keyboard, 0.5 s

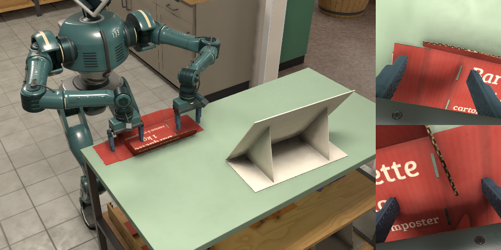R -239 1049 1376, 0 100 -1, -86 0 -52, 109. L -3 1009 1451, 0 100 -1, -85 -1 -53, 80. Base. Camera 1862, 0 57 82, 100 0 0

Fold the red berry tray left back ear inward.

L> d53 f19 s20 j1 x20
